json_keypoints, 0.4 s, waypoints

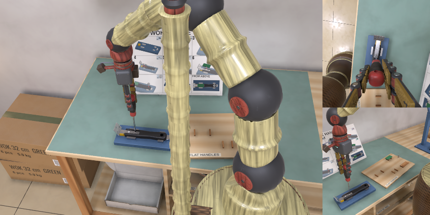R 388 435 210, 0 0 -100, 99 16 0, 31. Camera -504 127 1080, 70 15 -70, 15 -99 -6
{"arm": {"points": [387.6, 435.7, 330.1, 362.6, 431.2, 210.1, 412.8, 439.2, 210.1]}}

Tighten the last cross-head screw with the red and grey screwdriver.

{"arm": {"points": [388.0, 434.7, 326.3, 377.5, 435.0, 206.4, 397.5, 434.3, 206.3]}}
